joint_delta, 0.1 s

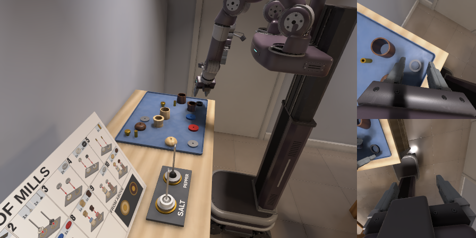R joints 7 10 46 126 -8 -2 1, 266 -213 1064, 0 1 -100, 0 -100 -1, 94. L joints -24 37 76 61 124 26 9, 363 -31 915, 16 -46 -87, -95 -32 0, 53. Torso joints 920. Base. Camera 347 1103 1431, 9 -85 -52, -98 -16 8

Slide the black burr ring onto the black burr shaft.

R500502498501499499501500 L495502499497502502502500 B500500500
